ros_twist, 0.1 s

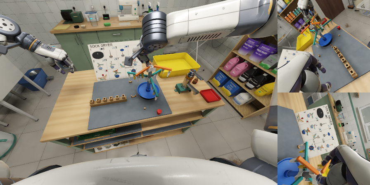R 541 -48 322, 28 -33 -90, 80 60 3, 15, tips 15 26 124, 15 68 126, 7 44 74, -10 41 66, -22 39 59. L 537 364 282, 0 0 -100, -17 99 0, 14, tips 15 -26 124, 15 -67 125, 6 -43 74, -10 -41 66, -21 -39 60. Camera 126 -3 597, 63 -2 -78, -4 -100 0

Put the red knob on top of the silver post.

right_twist: {linear: {x: -0.100, y: -0.075, z: -0.005}, angular: {x: 0.31, y: 0.15, z: -1.13}}
right_gripper: {position: 0.014}
right_thumb: {thumb_x: 0.000, thumb_y: 0.000, thumb_z: 0.000}
right_index: {index_x: 0.000, index_y: 0.000, index_z: 0.000}
right_middle: {middle_x: 0.000, middle_y: 0.000, middle_z: 0.000}
right_ring: {ring_x: 0.000, ring_y: 0.000, ring_z: 0.000}
right_little: {little_x: 0.000, little_y: 0.000, little_z: 0.000}
left_twist: {linear: {x: 0.000, y: 0.000, z: 0.000}, angular: {x: 0.00, y: 0.00, z: 0.00}}
left_gripper: {position: 0.014}
left_thumb: {thumb_x: 0.000, thumb_y: 0.000, thumb_z: 0.000}
left_index: {index_x: 0.000, index_y: 0.000, index_z: 0.000}
left_middle: {middle_x: 0.000, middle_y: 0.000, middle_z: 0.000}
left_ring: {ring_x: 0.000, ring_y: 0.000, ring_z: 0.000}
left_little: {little_x: 0.000, little_y: 0.000, little_z: 0.000}
